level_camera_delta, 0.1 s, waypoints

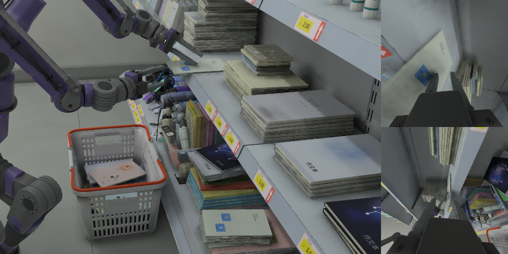R -79 533 1476, 64 1 77, 0 100 -1, 44. L 41 536 1678, 86 47 -21, 46 -88 -10, 30. Camera 1040, 1 43 90, 100 -3 0

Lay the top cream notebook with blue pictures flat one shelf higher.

R501502502499499502500 L524505509500501500502
